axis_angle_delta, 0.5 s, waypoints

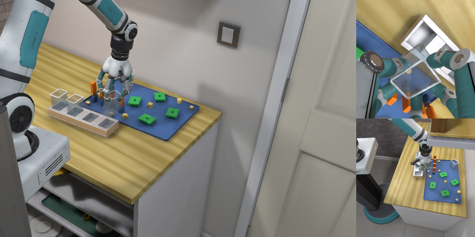R 553 -23 142, -7 14 -99, 30 95 11, 40, tips 0 -30 147, 35 -11 146, 16 23 146, -15 23 146, -32 -10 146. Base. Camera -540 -639 894, 79 26 -56, 36 -93 8

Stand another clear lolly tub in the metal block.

position: -2.3 5.7 -0.4; rotation: 0.27 0.06 0.96 12.5; gripper: 2.5; thumb: 0.0 1.1 -0.5; index: -1.4 0.5 -0.5; middle: 0.0 -1.1 -0.3; ring: 0.1 -1.3 -0.4; little: 1.4 0.5 -0.6
base: 0.0 0.0 0.0
